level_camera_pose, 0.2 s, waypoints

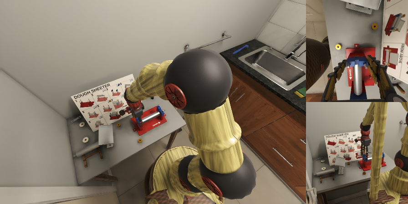R -96 746 366, 0 100 1, -49 0 87, 71. Base. Camera 1732, 0 82 57, 100 0 0
R476686342500600501451500587071 B500500500

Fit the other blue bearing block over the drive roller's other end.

R476687342501600501451500587083
